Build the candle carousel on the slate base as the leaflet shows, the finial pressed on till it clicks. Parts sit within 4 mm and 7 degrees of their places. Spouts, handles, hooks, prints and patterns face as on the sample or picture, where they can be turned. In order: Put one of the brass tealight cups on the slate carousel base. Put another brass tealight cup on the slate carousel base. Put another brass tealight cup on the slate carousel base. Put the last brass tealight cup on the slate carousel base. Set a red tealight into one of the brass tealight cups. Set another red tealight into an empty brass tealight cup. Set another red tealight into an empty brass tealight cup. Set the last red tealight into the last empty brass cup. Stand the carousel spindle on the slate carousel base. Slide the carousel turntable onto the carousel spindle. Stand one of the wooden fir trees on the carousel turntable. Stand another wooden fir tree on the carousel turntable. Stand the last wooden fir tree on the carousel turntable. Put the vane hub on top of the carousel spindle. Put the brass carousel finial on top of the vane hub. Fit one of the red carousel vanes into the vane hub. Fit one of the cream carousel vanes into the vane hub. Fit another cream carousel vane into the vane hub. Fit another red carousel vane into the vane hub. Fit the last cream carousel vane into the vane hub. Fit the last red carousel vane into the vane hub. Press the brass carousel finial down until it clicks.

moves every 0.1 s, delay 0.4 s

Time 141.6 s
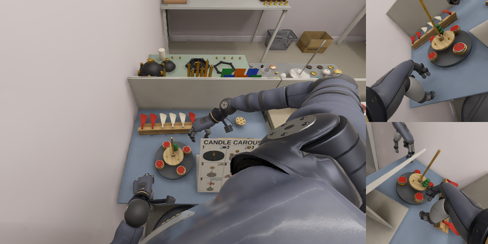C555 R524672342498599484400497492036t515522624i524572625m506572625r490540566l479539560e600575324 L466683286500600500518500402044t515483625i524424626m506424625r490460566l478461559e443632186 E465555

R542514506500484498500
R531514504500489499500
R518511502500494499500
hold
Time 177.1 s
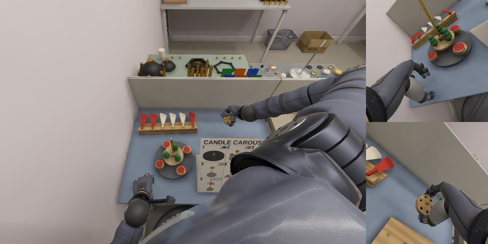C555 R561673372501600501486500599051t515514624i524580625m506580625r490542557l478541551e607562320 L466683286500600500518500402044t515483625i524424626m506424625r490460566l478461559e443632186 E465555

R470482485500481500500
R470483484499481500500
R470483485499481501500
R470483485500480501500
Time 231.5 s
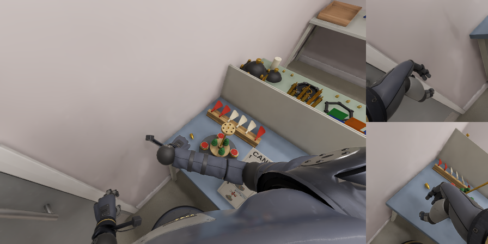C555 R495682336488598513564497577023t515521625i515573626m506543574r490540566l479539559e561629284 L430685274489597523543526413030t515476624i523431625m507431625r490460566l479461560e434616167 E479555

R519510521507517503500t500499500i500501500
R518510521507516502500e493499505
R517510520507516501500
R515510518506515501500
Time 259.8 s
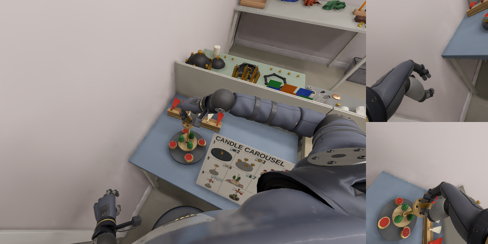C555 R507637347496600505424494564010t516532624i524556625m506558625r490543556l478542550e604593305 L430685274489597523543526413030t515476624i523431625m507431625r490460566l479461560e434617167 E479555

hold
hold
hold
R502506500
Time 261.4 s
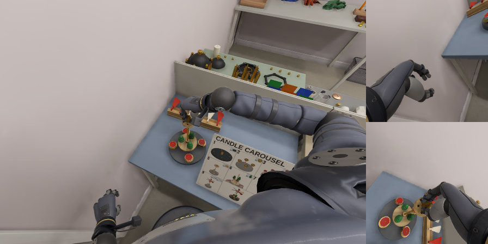C555 R507635346497600504424495564008t516534624i524554624m507561627r490543556l478542550e604591306 L430685274489597523543526413030t515476624i523431625m507431625r490460566l479461560e434616167 E479555

hold
hold
hold
hold
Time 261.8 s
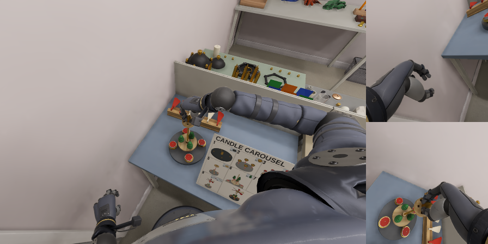C555 R507635346497600504424495564008t515534624i524553624m507561627r490543556l478542550e604591306 L430685274489597523543526413030t515476624i523431625m507431625r490460566l479461560e434616167 E479555

hold
R499501499501502499500
R499502498502504499500
R499503497503505498500
R499503497504505498500
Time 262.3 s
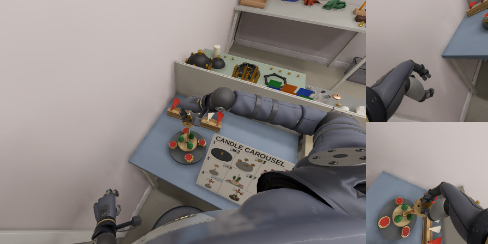C555 R507635346497600504424495564008t516534624i524554624m506561627r490543556l478542550e604591306 L430685274489597523543526413030t515476624i523431625m507431625r490460566l479461560e434616167 E479555

R499504497503504499500
R500504498501502499500t503521492i498494498
hold
hold
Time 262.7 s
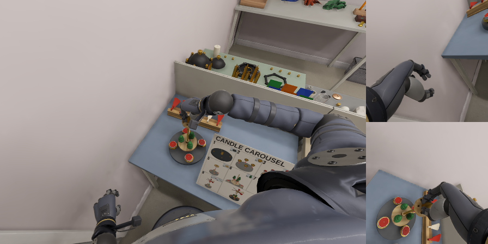C555 R506636345499600507427494568008t516534624i524554624m506561627r490543556l478542550e603593306 L430685274489597523543526413030t515476624i523431625m507431625r490460566l479461560e434616167 E479555

hold
hold
Rt501515495i498495498m499487494
Rt500505498i499498499m500496498
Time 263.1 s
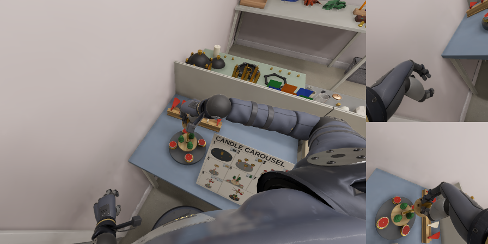C555 R506637345501600509429494570008t517534624i524554625m506561627r490543556l478542550e602595305 L430685274489597523543526413030t515476624i523431625m507431625r490460566l479461560e434616167 E479555

Rt500499500i500501500m500501500
Rt500498500i500502500m501502500
Rt500497500i500503500m500503500
Rt500496500i500504500m500504500
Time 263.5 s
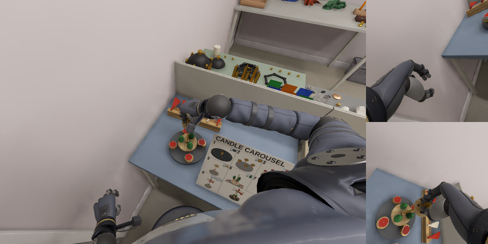C555 R506637345501600509429494570009t517534624i524555625m505561627r490543556l478542550e602595305 L430685274489597523543526413030t515476624i523431625m507431625r490460566l479461560e434616167 E479555

Rt499493500i500511500m500506499r500498503l501499503
Rt499495501m500504499r500496505l500499503
Rr500499505l501498506
Rm500500499r500500503l500499503
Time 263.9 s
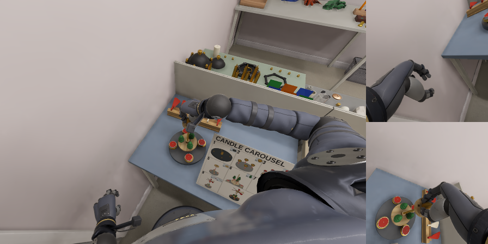C555 R506637345501600509429494570015t517531624i524557625m506565627r490543556l478542550e602595305 L430685274489597523543526413030t515476624i523431625m507431625r490460566l479461560e434616167 E479555

R500499500t499500500r500500502l501498503
R500493500r500500502l501499503
R500486500r500500502
R500480500r500500502
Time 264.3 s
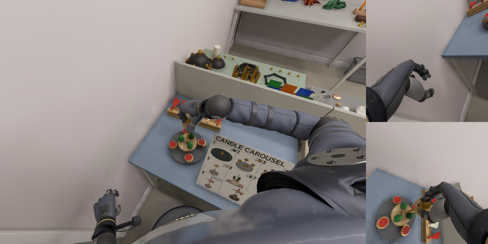C555 R506637345501600509429494570028t516525625i524567625m506569626r490541561l478540555e602595305 L430685274489597523543526413030t515476624i523431625m507431625r490460566l479461560e434616167 E479555

R502477501r500500502l500500501
R507478503r500500502
R514482506498500500500
R524488510496500500500
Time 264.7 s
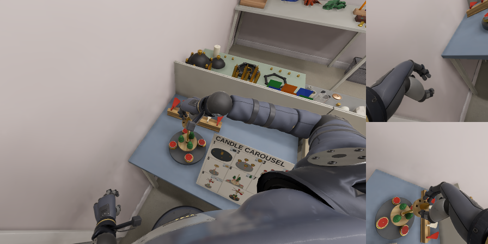C555 R506632345501600509429494570028t515525624i524568625m506569625r490541564l479539559e602594306 L430685274489597523543526413030t515476624i523431625m507431625r490460566l479461560e434616167 E479555

R533491514496499501500
R536496515496499501500
R534501513495499500500
R524507510
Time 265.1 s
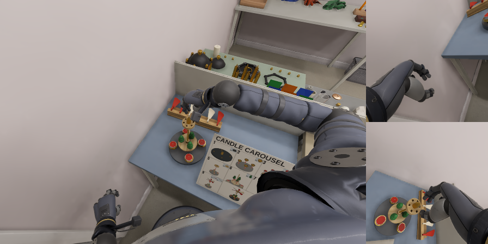C555 R511625346501600507429495570028t515525624i524568625m506569625r490541566l479539559e605589307 L430685274489597523543526413030t515476624i523431625m507431625r490460566l479461560e434616167 E479555

R513509506498500500500
R505507502
R502503501
hold
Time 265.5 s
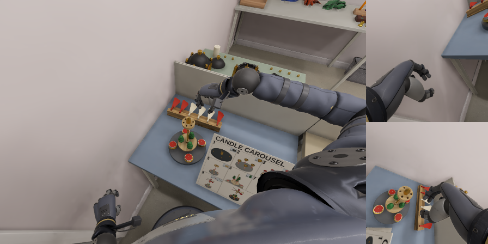C555 R525624352500600501428500569028t515525624i524568625m506569625r490541566l479539559e615577302 L430685274489597523543526413030t515476624i523431625m507431625r490460566l479461560e434616167 E479555

hold
hold
R500503500e501501500 L500503500e500503500
R500509500e501507500 L500509500e500509500
R500516500e500515500 L500516500e500516500
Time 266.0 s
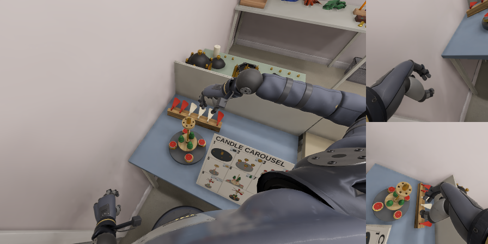C555 R527626353500600500428500570028t515525624i524568625m506569625r490541566l479539559e617575301 L430685274489597523543526413030t515476624i523431625m507431625r490460566l479461560e434616167 E479555

R499521500e500521500 L500521500e501520500
R499526500e500523499 L500526500e503522501
R500524500e500522499 L500524500e502522501
R500522499e501521499 L500523500e501521500
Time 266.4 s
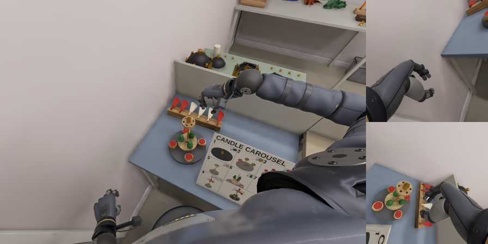C555 R527626353500600500428500570028t515525624i524568625m506569625r490541566l479539559e617574301 L430685274489597523543526413030t515476624i523431625m507431625r490460566l479461560e434616167 E479555

R500521500e501520499 L500521500e500521500
R500520500e500520500 L500519500e499520500
R500519500e500520500 L500519500e499520500
R500520500e500520500 L500520499e500520500
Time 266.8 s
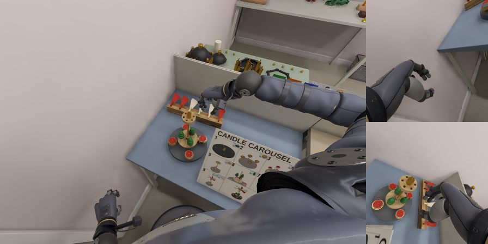C555 R527628353500600500428500570028t515525624i524568625m506569625r490541566l479539559e617576301 L430686274489597523543526413030t515476624i523431625m507431625r490460566l479461560e435617167 E479555

R500520500e500520500 L500521499e500521500
R500519500e500520500 L500520500e500521500
R500520500e500521500 L500520500e500521500
R500521500e500521499 L500521500e500521500
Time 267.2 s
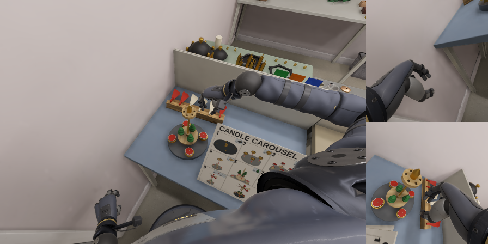C555 R527628353500600500428500570028t515525624i524568625m506569625r490541566l479539559e617575301 L430687274489597523543526413030t515476624i523431625m507431625r490460566l479461560e435616167 E479555

R500520500e500521500 L500520500e500521500
R500519500e500520500 L500519500e499521500
R500516500e501519500 L499516500e497520499
R500510499e501514500 L500510500e497514499
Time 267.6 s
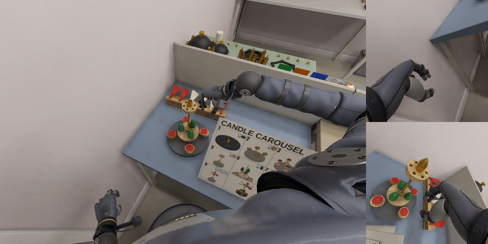C555 R527628353500600500428500570028t515525624i524568625m506569625r490541566l479539559e617574301 L431686274489597523543526413030t515476624i523431625m507431625r490460566l479461560e435616167 E479555

L500504500
hold
R500501500
L500500500
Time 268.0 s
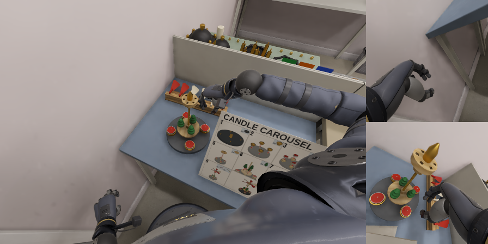C555 R527627353500600500428500570028t515525624i524568625m506569625r490541566l479539559e617574301 L430685274489597523543526413030t515476624i523431625m507431625r490460566l479461560e434616167 E479555

hold
hold
Re502490503
Re502483506
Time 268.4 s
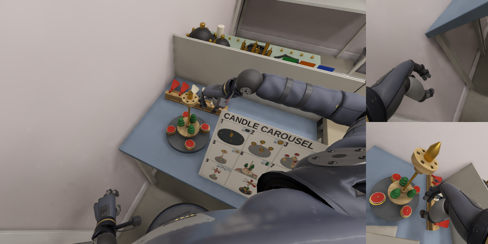C555 R527626353500600500428500570028t515525624i524568625m506569625r490541566l479539559e617575301 L430685274489597523543526413030t515476624i523431625m507431625r490460566l479461560e434617167 E479555

Re501482506
Re501484505
Re501485504
Re500487504
Re501488503
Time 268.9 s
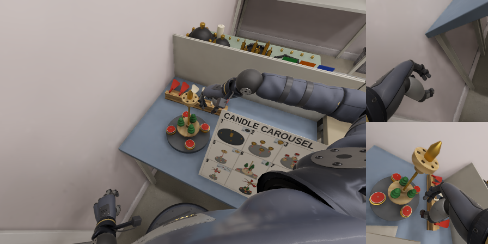C555 R527626353500600500428500570028t515525624i524568625m506569625r490541566l479539559e617571302 L430684274489597523543526413030t515476624i523431625m507431625r490460566l479461560e434616167 E479555

Re499489504
Re499488504
Re499488504
Re498489504
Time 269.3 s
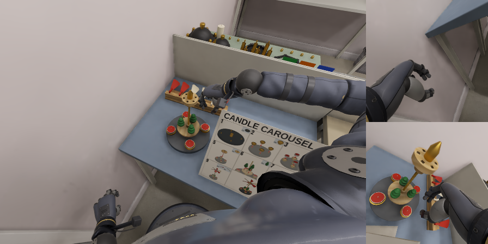C555 R527626353500600500428500570028t515525624i524568625m506569625r490541566l479539559e618565304 L430685274489597523543526413030t515476624i523431625m507431625r490460566l479461560e434616167 E479555

Re498489504
Re498489504
Re498489504
Re498489504
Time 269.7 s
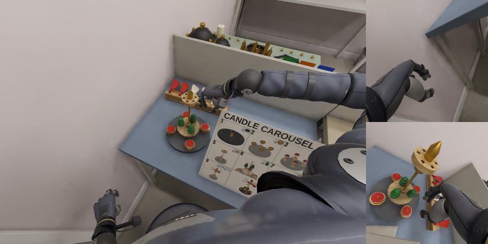C555 R527626353500600500428500570028t515525624i524568625m506569625r490541566l479539559e617559306 L430684274489597523543526413030t515476624i523431625m507431625r490460566l479461560e434616167 E479555

Re498489504
Re497488504 Le500500500
Re497486504 Le500501500
Re496486504
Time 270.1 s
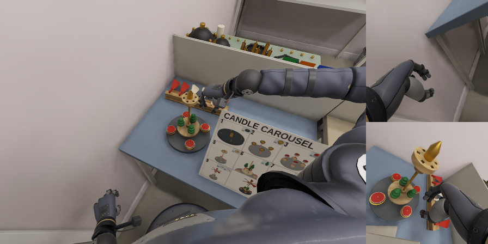C555 R527626353500600500428500569028t515525624i524568625m506569625r490541566l479539559e617555307 L430685274489597523543526413030t515476624i523431625m507431625r490460566l479461560e434616167 E479555

Re495484505
Re496485504
hold
R500500500
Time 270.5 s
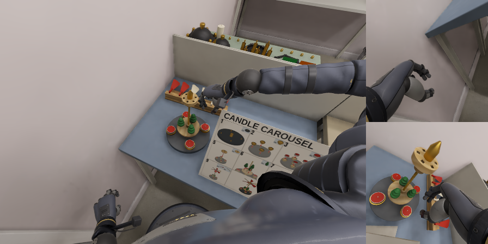C555 R527626353500600500428500570028t515525624i524568625m506569625r490541566l479539559e615550309 L430685274489597523543526413030t515476624i523431625m507431625r490460566l479461560e434617167 E479555

hold
hold
hold
Rt500498500i499504501m500498499
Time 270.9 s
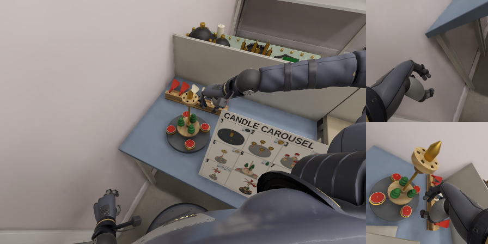C555 R527626353500600500428500569028t515525624i524568625m506569625r490541566l479539559e614545310 L430684274489597523543526413030t515476624i523431625m507431625r490460566l479461560e434616167 E479555

Rt500489502i498514503m499488491
Rt500476502i495526502m499476473
Rt500469499i494529498m500479461
Rt500475496i494522496m501490464
Ri496511497m501500480
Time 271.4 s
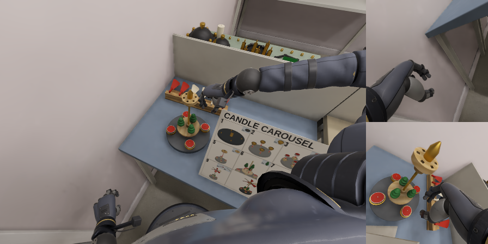C555 R527626353500600500428500570030t515524625i524571626m506567624r490541566l479539559e614545310 L430684274489597523543526413030t515476624i523431625m507431625r490460566l479461560e434616166 E479555

Rm501500491
hold
hold
Rm500500499
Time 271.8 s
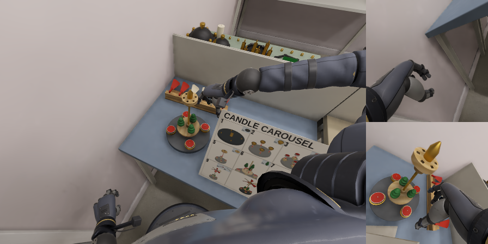C555 R527626353500600500428500569070t515490624i516605624m506544578r490541566l479539559e614545310 L430684274489597523543526413030t515476624i523431625m507431625r490460566l479461560e434616166 E479555

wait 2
R499494503t500514501i499492501
R497490509t500517501i499488501e500500501
R493492519501498500500t500515501i500489500e493503508
R490498527501496500500t500513500i500493499e489505513
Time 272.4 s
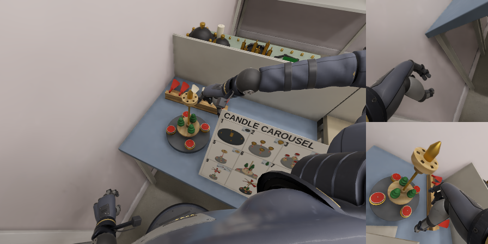C555 R527626353500600500428500569071t515488623i515604624m506544574r490541566l479539559e614545310 L430684274489597523543526413030t515476624i523431625m507431625r490460566l479461560e434616166 E479555

R486504537502495500500t500514500i500491499e481504520
R483510543502495500500t500513500i500488500
R480513544502494500500t500511500i500488500
R478514543503494500500t500509500i500488500
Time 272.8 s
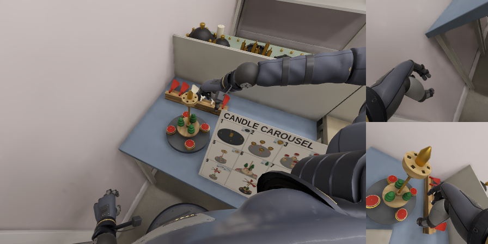C555 R525623361500600501426500567045t515507624i515590625m506544574r490541566l479539559e611546314 L430685274489597523543526413030t515476624i523431625m507431625r490460566l479461560e434617167 E479555

R475514541503494500500t500508500i500488500
R472515539503494501500t500508500i500488500
R468515535503494501500t501506499i501492499m500500499l500501500e459514521
R465515532503494500500t500501500i500497500m499500500
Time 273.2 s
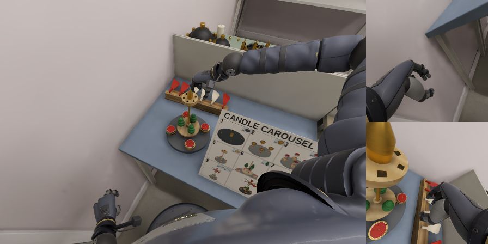C555 R517628379500600503421498561022t515522624i515575625m506544574r490541566l479539559e598547325 L430684274489597523543526413030t515476624i523431625m507431625r490460566l479461560e434616166 E479555

R461514529503494500500t501504499i501494499m499500500
R460516526503494500500t502516495i503483494m500500498r500500498l500500498
R461517523503495500500t500503499i500496499m501500500r500499500l501500500
R465517520502495500500t501510497i501491497m500500498r500500498l501500499
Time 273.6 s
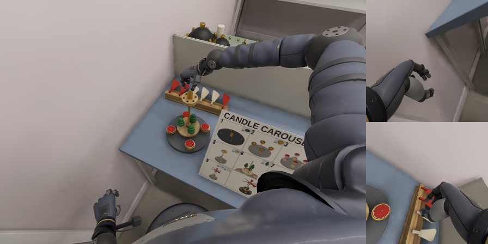C555 R505634393499600506416496554009t515530624i515564625m506544574r490541566l479539559e585551332 L430685274489597523543526413030t515476624i523431625m507431625r490460566l479461560e434616166 E479555

R474516515502496501500t499497502i499505502m500500501r500500501l500500501
R485515509t499493503i499509503m500500502
R494509504m500500502
hold
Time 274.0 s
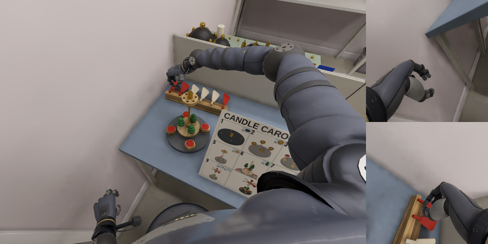C555 R487642405498600509411494546000t516538622i517554623m506543573r490540565l479539558e561566337 L430685274489597523543526413030t515476624i523431625m507431625r490460566l479461560e434616166 E479555

Rt500498500
hold
hold
hold
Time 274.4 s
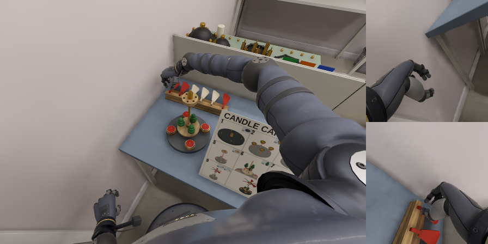C555 R482646407497599510411493544006t515532624i516562625m506544574r490540566l478539559e554571337 L430685274489597523543526413030t515476624i523431625m507431625r490460566l479461560e434616166 E479555

hold
R500500500
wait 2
R500506499
R500513499
R500515499
R500513499
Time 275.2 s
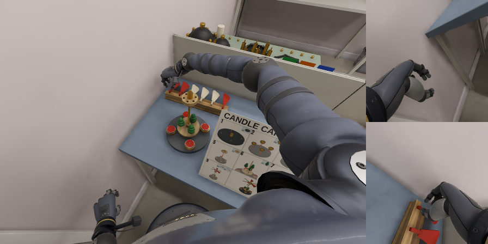C555 R482646407497599511411493545007t515531624i516563626m506544574r490540566l478539559e554571337 L430685274489597523543526413030t515476624i523431625m507431625r490460566l479461560e434616167 E479555

R500508499
R500503500
hold
hold
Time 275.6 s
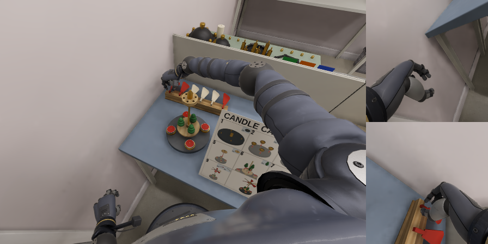C555 R482651407497599510411493545007t515531624i516563626m506544574r490540566l478539559e553574336 L430685274489597523543526413030t515476624i523431625m507431625r490460566l479461560e434616166 E479555

Rt500504500i500496500
Rt500505500i500495500
Rt500505500i500494500
Rt500504500i501494500
Rt500504500i501494500
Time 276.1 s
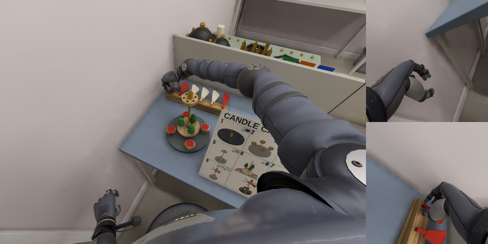C555 R482652407497599511411493545007t515531624i516563626m506544574r490540566l478539559e552576336 L430685274489597523543526413030t515476624i523431625m507431625r490460566l479461560e434616167 E479555

Rt500502499i500497499
Rt501506498i501494497m500500498r500500499l501500499
Rt501509497i502491496m500500497r500500497l501500497
R500498500m500500497
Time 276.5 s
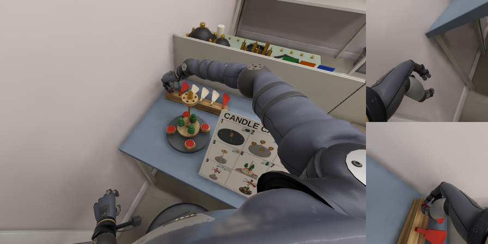C555 R482652407497599511411493545000t515536625i516557626m506544574r490540566l478539559e552576336 L430685274489597523543526413030t515476624i523431625m507431625r490460566l479461560e434616167 E479555

R500491500t501509497i501492497m500500497r500500497l501500497
R500482500m500500497r500500497e506483505
R499470500500503500500m500500497l500500498
R499461500500507500500m500500497r500500497l500500498
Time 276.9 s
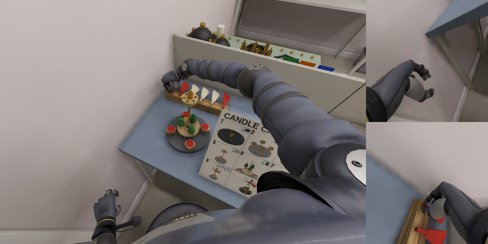C555 R482652407497599511411493545000t515536624i517555625m506544572r490540564l479539557e552576336 L430685274489597523543526413030t515476624i523431625m507431625r490460566l479461560e434616166 E479555

R500454499500512500500
R501449498500517500500m500500497r500501497l500501498
R502446498500520500500
R501446498499520500500m500500497
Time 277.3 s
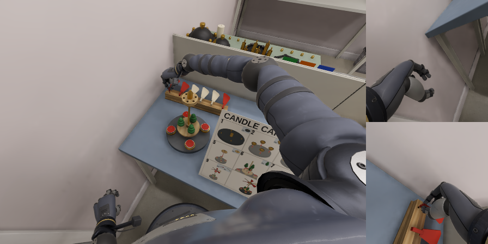C555 R482645407498599511411493546000t515537624i516555625m506544569r490540561l479539555e554569337 L430685274489597523543526413030t515476624i523431625m507431625r490460566l479461560e434616166 E479555

R501446498499520500500r499501499l500501499
R502447497499520500500e504469495
R503447497499520500500m500501499r500501499l500501499e505477495
R504447496500520500500e502473493
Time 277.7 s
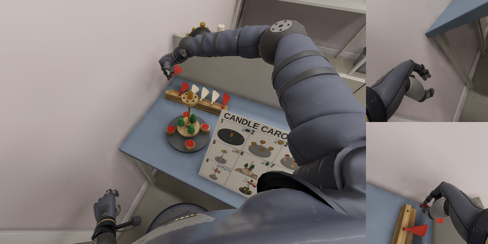C555 R483624406500599512424492564000t515537624i516555625m506544565r490541558l479540552e559547339 L430685274489597523543526413030t515476624i523431625m507431625r490460566l479461560e434616166 E479555

R505446494500520500500
R506447492499520500500
R508449490499520500500
R511451488500520499500e497471488
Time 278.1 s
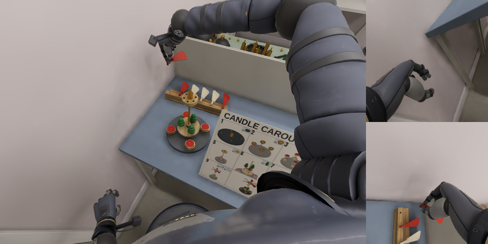C555 R484598405503599510449493586000t515537624i516555625m506545563r490542557l478542551e560530336 L430685274489597523543526413030t515476624i523431625m507431625r490460566l479461560e434616167 E479555

R514457484500518499500e501471486
R517466480499516500500e506476487
R522479476499515500500e513482488
R525491472499515499500e517486489
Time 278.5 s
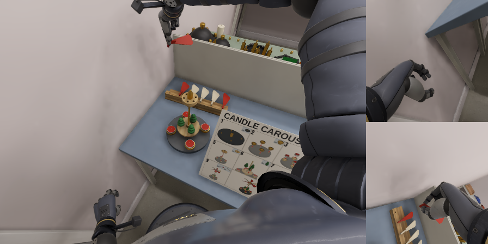C555 R487579402506599509473493596000t515537624i516555625m506545563r490542556l478542551e560521333 L430685274489597523543526413030t515476624i523431625m507431625r490460566l479461560e434617167 E479555

R527498465500516499500e518486488
R527500459500518500500e518486487
R524500453499520500500e514487487
R519500450499520500500e507487488
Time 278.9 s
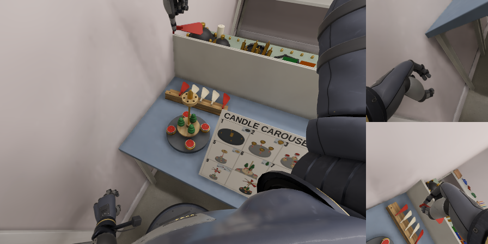C555 R496563392508599507500493600000t515537624i516555625m506545563r490542556l478542551e565509326 L430685274489597523543526413030t515476624i523431625m507431625r490460566l479461560e434616167 E479555

R513501449499520499500e501486489
R508503449498519499500e495487491
R504508452498518499500e490489495
R503516457499517500500e486493498
